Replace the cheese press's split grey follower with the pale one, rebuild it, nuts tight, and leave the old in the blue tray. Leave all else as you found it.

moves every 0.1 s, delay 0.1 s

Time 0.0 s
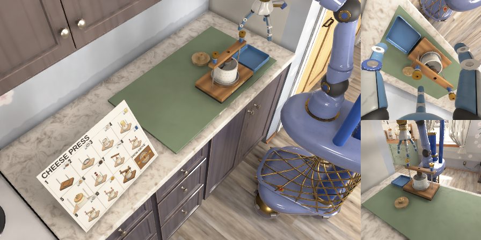C551 R586731568500600500447500415142t500418647i571541647m429541647e654681524

hold
B502504498
B507513492
B513525485
B520536478
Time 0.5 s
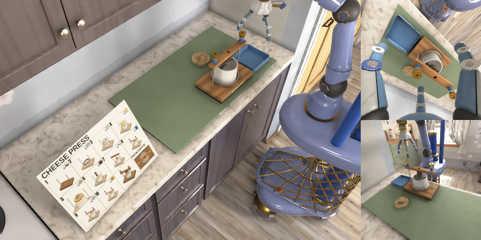C551 R584731568500600500446500416142t500418647i571541647m429541647e652681523

B525545473
B528550470
B529553468
B529552468
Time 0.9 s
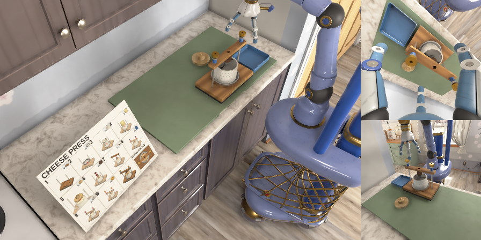C551 R570731564500600500439500421142t500418647i571541647m429541647e636681515

B527548471
B522540476
B516530482
B509518489
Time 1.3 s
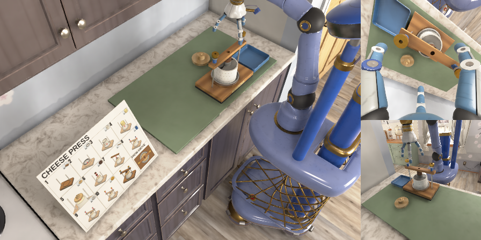C551 R556732563500600500433500426142t500418647i571541647m429541647e617681508

hold
hold
hold
hold
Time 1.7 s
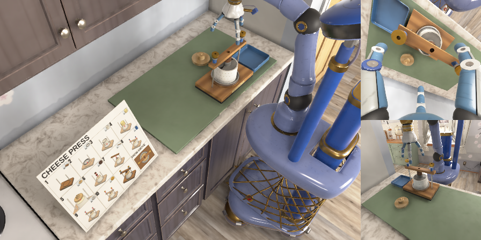C551 R555731563500600500432500427142t500418647i571541647m429541647e613681507

hold
hold
hold
hold
R500498500
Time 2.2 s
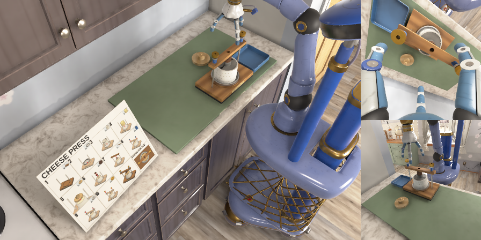C551 R554732563500600500432500427142t500418647i571541647m429541647e613681506

R500496500
R500494500
R500492500
R500489500
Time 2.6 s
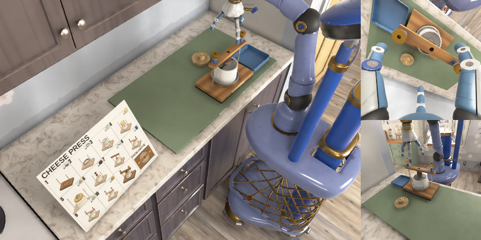C551 R554730563500600500432500427142t500418647i571541647m429541647e613681507

R500486500500502500500t500503500i498499500m502499500
R501482501500512500500t500508500i493496500m507496500
R502480501500524500500t500512500i490494500m510494500
R504479502500539500500t500510500i491495500m509495500
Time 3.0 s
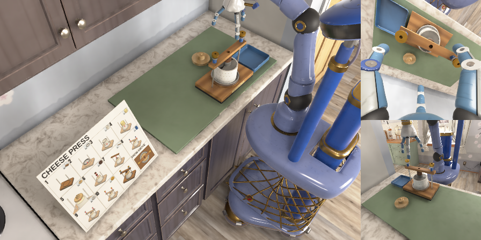C551 R555723563500600500424500436136t500424647i566538647m434538647e612681508

R506479504500551500500t500508500i491495500m509495500
R509481506500556500500t500506500i491495500m509495500
R511484507499558500500t500505500i491495500m509495500
R513487508499558500500t500506500i491495500m509495500
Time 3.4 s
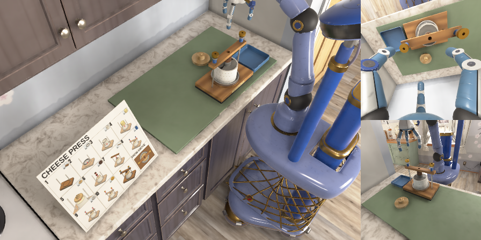C551 R558714565500600501400500505111t500435647i554531647m446531647e611682509

R515490510500557500500t500507500i491495500m509495500
R515493510500557499500t500507500i491494500m509494500
R514496508500557499500t500508500i491494500m509494500
R512501508500558500500t500508500i490494500m510494500
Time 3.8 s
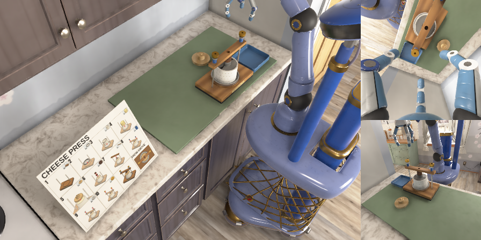C551 R564711568500600500438500579090t500443647i544525647m456525647e610682511

R511504507500557500500t500508500i490494500m510494500
R509508506500558500500t500508500i489494500m511494500
R507512505500558500500t500510500i489494500m511494500
R506517503500558500500t500512499i495497499m505497499
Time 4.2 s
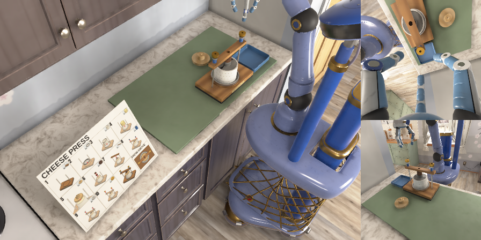C551 R568713571500600500519500598064t500453647i532518647m468518647e611682510

R506520503500557500500t500512499i496498499m504498499
R504521502500558500500t500506500
R502520501500558500500t500507498i487493496m513492496
R501518500500557499500t500501500i499499500m501499500
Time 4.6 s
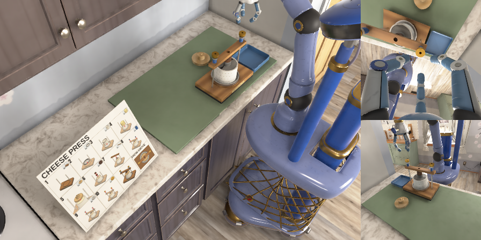C551 R570722572500600499587501550048t500465646i527515646m473515646e613681507

R501516500500557499500t500502500i499499500m501499500
R500513500501557500500t500513497i488493495m512494495
R500509500501555500500t500501501i503502501m497502501
R500505499500544500500t500500501
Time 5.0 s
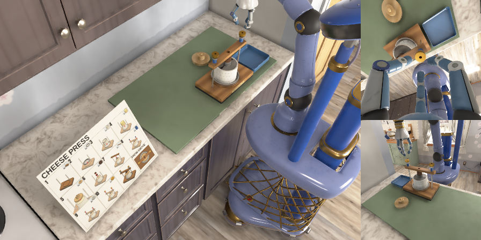C551 R570728572500600500595500468028t500474645i517510643m483510643e613680505

R500503500500531500500
R500502500500518500500
R500501500500508500500
hold
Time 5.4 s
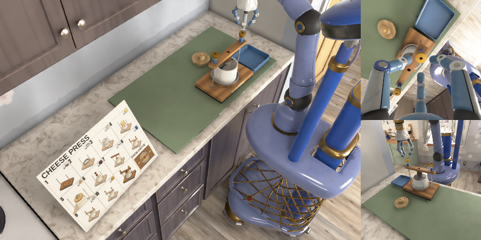C551 R570730572500600500574500433043t500470646i525515646m475515646e613680504

hold
R500504498
R500510497
R499518497
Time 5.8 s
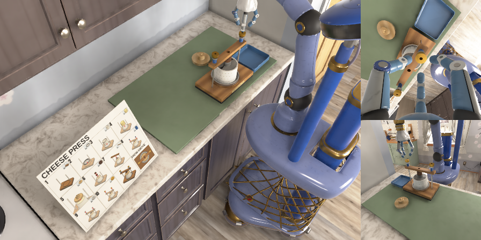C551 R570731572500600500574500433043t500470646i526515646m474515646e613680504

R500524498t500502500i498499500m502499500
R500522499t500504499i495497499m505497499
R500514500t500502500i499499500m501499500
R500507500t500504499i495497498m505497498
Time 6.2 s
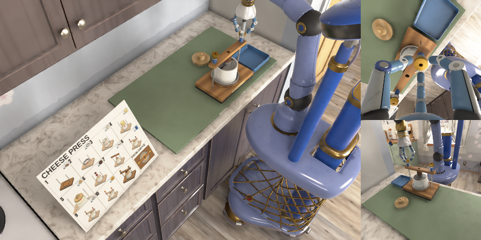C551 R570740571500600500574500433038t500473646i523513646m477513646e614680502

Rt500499501i501501501m499501501
Ri501501501
Rt500501501i500500501m500500501
Rt500505500i496498500m504498500
Rt500506500
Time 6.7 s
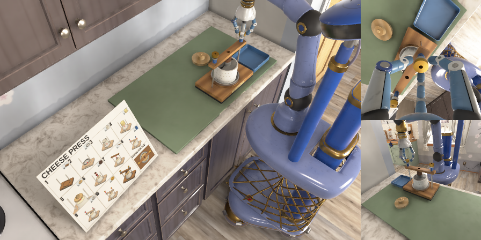C551 R570741571500600500574500433038t500473647i523513647m477513647e614680502

Rt500506500i496498500m504497500
Rt500501500i501500500m504497500
Rt500500499i501500500m504497500
Rt500506498i495496498m504498498
Rt500512496i488493495m510495495
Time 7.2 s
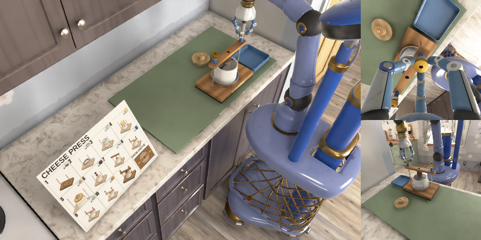C551 R570741571500600500574500433028t500478647i520512647m482510647e614680502

Rt500511496m508495495
Rt500511496i488493495m510494495
Rt500512495i487491494m512493494
Rt500513494i486490493m513492493
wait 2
R500499500500497500500
R500499500500494500500
R500499500500491500500
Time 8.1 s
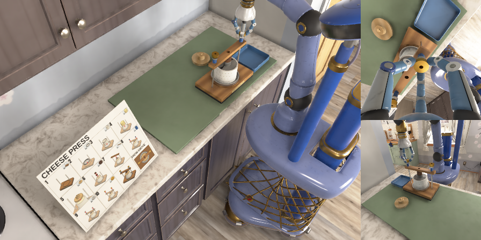C551 R570741571500600500576500435026t500479647i519512646m483510646e614680502

R500499500500488500500
R500499499500486500500t500513494i486488492m515493492
R500499499500485500500t500515494i485486491m517492491
R500499499500484500500t500516493i484484490m520492490
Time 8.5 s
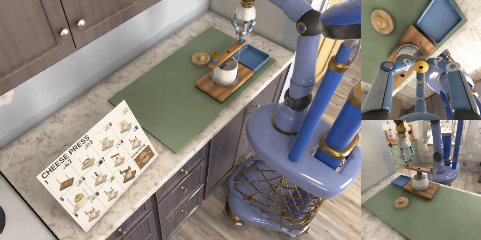C551 R570741571500600500586500449026t500479647i518513646m482508646e614680502

R500499499500484500500t500517492i483483489m521493489
R500499499500483500500i484482489
R501499499500482500500i485481489m522495489
R501499499500481500500i487480489m523497489
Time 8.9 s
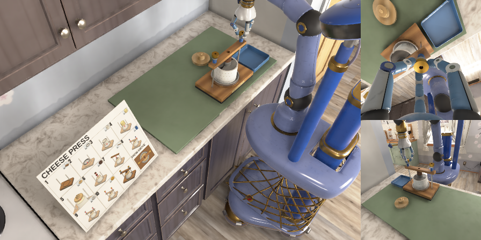C551 R570741571500600500596500471025t500479647i516515646m481506646e614680502

R501499499500481500500
R501499499499480500500i488479489m523498489
R501499499499479500500
R501499500500476500500
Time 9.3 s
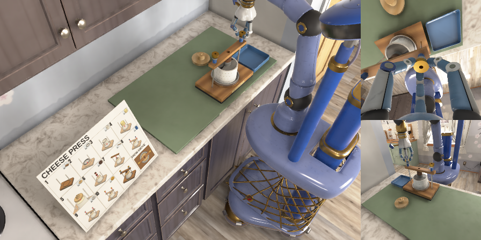C551 R570741571500600499600500499025t500480647i519511646m483509645e614680502

R501499501501476500500i481483488m519493490
R500499501500485500500i480485488m517492491
R500499501500494500500
hold
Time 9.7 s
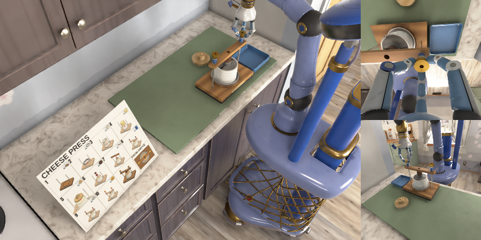C551 R571741571500600500597500526026t500480646i522509646m485511645e615680502

Ri479486488m517491491
R500499501500497500500
R501499501500478500500t500516493i480487489m515492491
R502499500500457500500
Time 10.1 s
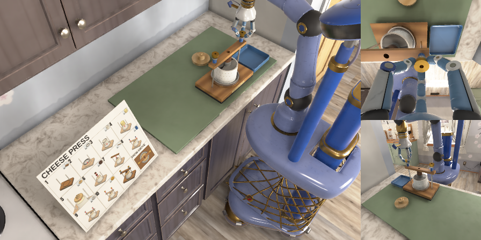C551 R571741571500600500595500532026t500480646i521510646m485510646e615680502

R502499500500446500500
R502499501500444500500t500515493m515493492
R501499501500444500500
R501499501500443500500i481487490m514493493
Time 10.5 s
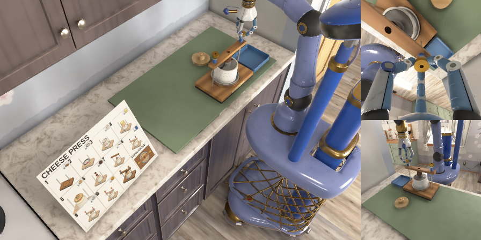C551 R571741571500600500545500589026t500480647i521510646m485510645e615680502

R501499501500443500500
R501499501500444500500
R501499502500444500500
R500499502500444499500
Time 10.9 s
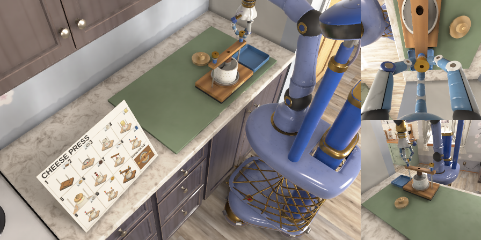C551 R571741572500600501464499593026t500480646i521511647m485510646e615680502

R500499502500444499500
R500499501500444500500
R499499501500444500500
R499499501500444500500
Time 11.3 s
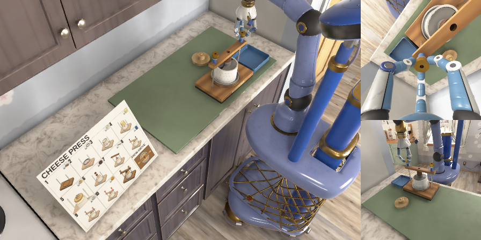C551 R571741572500600500407500536026t500480646i521511647m485510646e615680503

R499499501500443500500
R499499500500444500500
R499499500501443500500
R499499500501444500500t500511496i485490493m511494495
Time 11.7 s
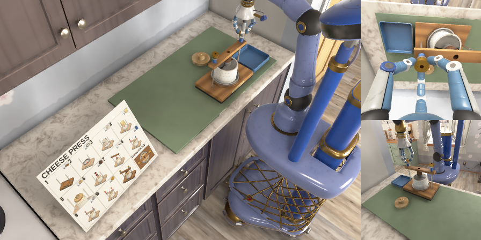C551 R570741572500600500411500455026t500480646i521511647m484510646e614680504

R499499499500444500500t500504499i495496498m504498498
R499500499500444500500t500499500i501500500m500501500
R499500499500444500500t500499500m499501500
R500500499500452500500t500498500i502500500
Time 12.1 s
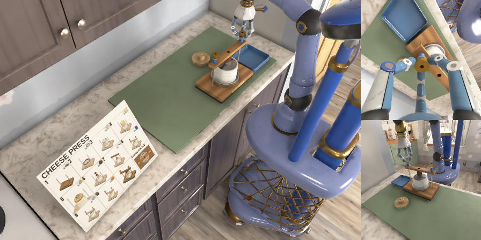C551 R570741572500600500473500404029t500479647i522513647m483510646e614680504

R501500499500492500500t500498500i502500500m499501500
R503499499501535500500t500494499i505502499m494504499
R503499499501556500500t500492500i506504500m490506500
R502500500500561500500i503503500m492504500
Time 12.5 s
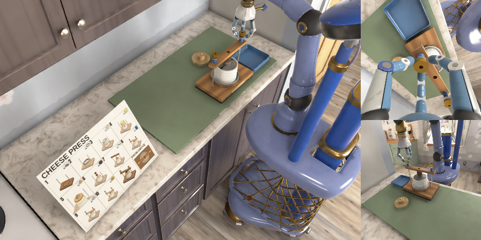C551 R570741572500600501467501405037t500474647i525513647m480513646e615680503

R500500500499561500500
R500500500500561500500i499500500
R500500500500561500500
R500500500500561500500
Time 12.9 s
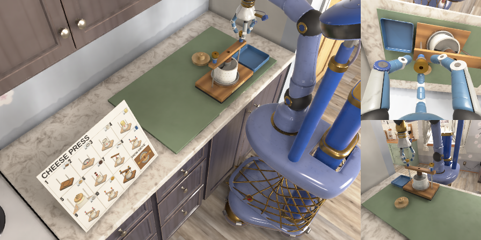C551 R571741572500600501405500467046t500469647i527516647m473516646e615680503

R500500501500560500500
R500500500500560500500
R500500500500560500500
R500500500500560500500
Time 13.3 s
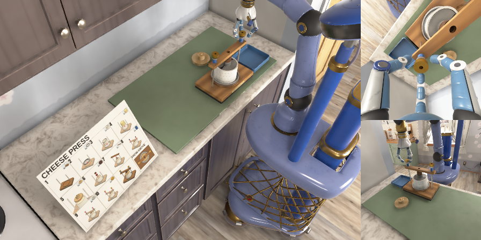C551 R570741572501600501415500553046t500469647i527515647m473516646e615680502

R500500500500560500500
R500499500500560500500
R500499500500560501500
R500500500500560501500
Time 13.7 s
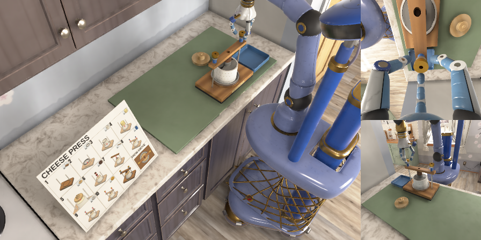C551 R571741572501600500488500599046t500469647i527515647m473516646e614680503

R500500500500561500500
R500500500500560500500
R500500500500560500500
R500500500500560500500t500504500i497498500m502499501
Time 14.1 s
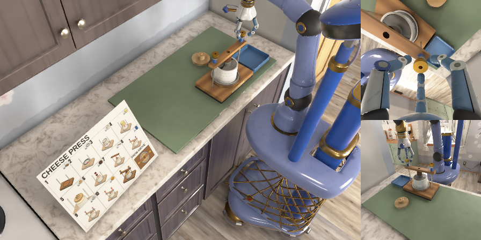C551 R570741572500600500570500571046t500469647i527515647m473516646e614680503

R500500500500561500500t500506500i495497500m504498501
R500500500500561500500t500506500m504497500
R500499500500560500500t500506500i495497500m505497500
R500499500500556500500t500506500i495497500m505497500
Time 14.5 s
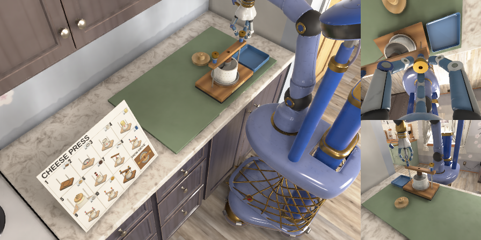C551 R570741572500600500599500489036t500475647i523513647m476514647e614680502

R500500500500536500500t500506500i495497500m505497500
Rt500501500i495497500m505497500
Rt500503499i498499499m502499499
Rt500508496i491496496m508495496
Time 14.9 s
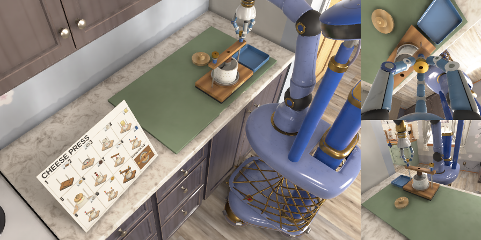C551 R570741572500600500586500449029t500478648i520510648m480512648e614680502

R500500500500496500500t500514494i486493493m514492493
R500500500500475500500i486493493
R500500500500453500500t500512495
R500499499500442500500t500512495i486492493m514492493
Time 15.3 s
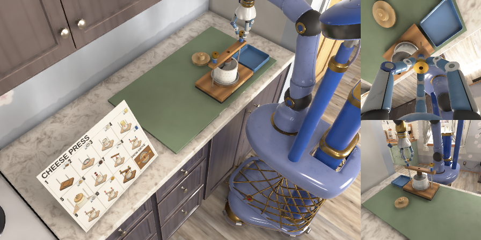C551 R570741572500600500596500471027t500480647i519510647m481511647e614680502

R501499499500439500500t500514494i484491492m516491492
R501499499500439500500t500515494i483490491m518490491
R501499499500439500500t500516493i482490490m519490490
R501499500500440501500
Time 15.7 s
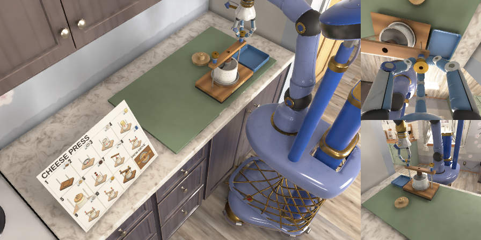C551 R570741572501600500582500557026t500480647i519510647m481511647e614680503

R501499500500440501500i481491490
R501499500500440500500
R501499500500439500500
R501499500500440500500
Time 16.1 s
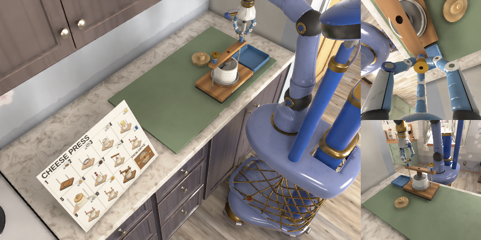C551 R570741571500600500508500600026t500480647i519510647m481511647e614680502

R501499501500439500500
R501499501500439500500
R501499501500440500500
R501499501500440500500
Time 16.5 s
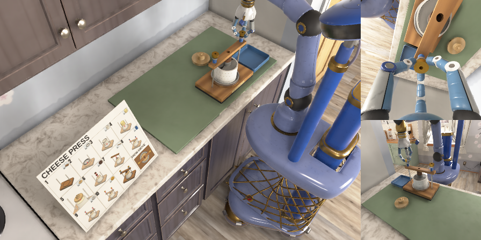C551 R571741571500600500426500568026t500480647i519510647m481511647e614680502

R500499501500440500500
R500499501500439501500
R500499501500439501500
R500499501501439500500
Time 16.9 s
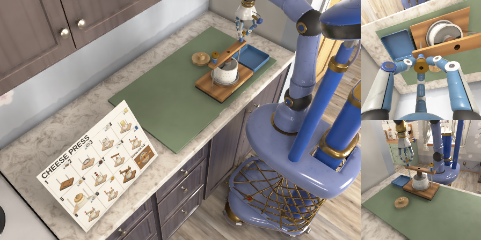C551 R571741572500600500401500485026t500480647i519510647m481511647e614680503

R500499501501439500500
R499499500500440500500
R499499500500440500500t500511495i485493493m514492493
R500499500500440500500t500504498i495497498m505497498
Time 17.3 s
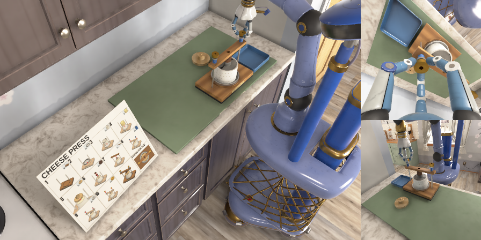C551 R571741572500600500450500414026t500480647i519510647m481511647e615680503

R500499500500447500500t500499500i501500500m500501500
R500500499500489500500t500499500i501500500m500501500
R500500499500534500500t500499500i502501500m499501500
R500500499500556500500t500498500i502501500m498501500
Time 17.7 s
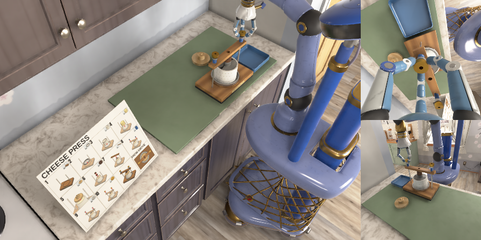C551 R571740572500600500487500401030t500478647i520511647m480513647e615680503

R500500500500560500500t500494500i504503500m496502500
R500500500500561500500t500494499i503502500m497501500
R500500500500561500500t500496500
R500500500500561500500t500500499i500501500
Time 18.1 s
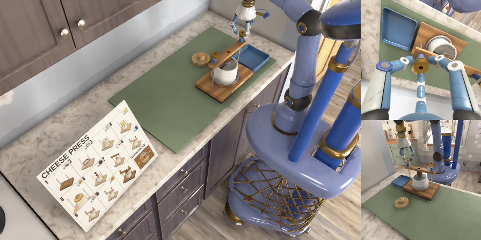C551 R570741572500600500415500447039t500472647i524513647m477514647e615680502

R500499500499561500500t500501500
R500499500499561500500
R500500500500560500500
R500500500500560500500
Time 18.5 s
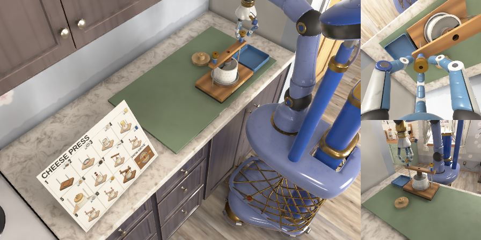C551 R570740572500600500406500533039t500473647i523514647m476514647e614680502

R500500500500560500500
R500500500500560500500
R500500500500560500500
R501500500499561500500
